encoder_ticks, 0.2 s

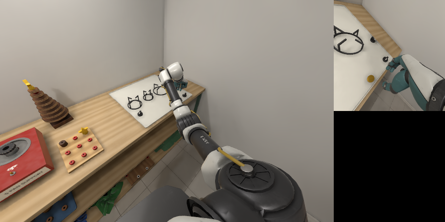R joints 53 24 62 -12 -89 47, 593 -528 144, -1 0 -100, 42 -91 -1, 38, tips 15 20 124, 24 73 125, 7 74 125, -10 40 66, -21 39 59. Torso joints 308. Base. Head -36 41. Camera 92 -54 611, 57 -43 -70, -58 -81 3
2651,2323,2754,1911,1034,2588,38,15,20,124,24,73,125,7,74,125,-10,40,66,-21,39,59,308,0,0,2048,1644,2519

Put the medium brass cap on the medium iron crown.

2641,2315,2733,1906,1062,2601,44,15,15,124,24,78,125,7,78,125,-10,40,66,-21,39,60,308,0,0,2048,1644,2519
